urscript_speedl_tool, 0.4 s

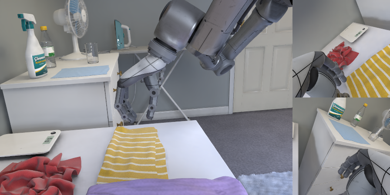R 6 228 974, -16 99 -2, -78 -11 61, 58, tips 13 14 134, 25 88 135, 7 89 135, -11 89 132. L -26 213 564, 5 100 0, 100 -5 -8, 24, tips 15 -31 135, 25 -70 135, 7 -71 135, -12 -71 131. Base. Camera 581, -2 29 96, 100 6 0

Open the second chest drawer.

speedl(in_tool([-0.127, 0.059, 0.015, -0.12, 0.18, 0.55]), a=5) # right
rq_move(110) # right
set_thumb([0.000, 0.000, 0.000]) # right
set_index([0.000, 0.000, 0.000]) # right
set_middle([0.000, 0.000, 0.000]) # right
set_ring([0.000, 0.000, 0.000]) # right
speedl(in_tool([0.001, 0.003, -0.019, 0.02, 0.00, 0.08]), a=5) # left
rq_move(196) # left
set_thumb([0.000, 0.000, 0.000]) # left
set_index([0.000, 0.000, 0.000]) # left
set_middle([0.000, 0.000, 0.000]) # left
set_ring([0.000, 0.000, 0.000]) # left
set_base([0.000, 0.000, 0.000])
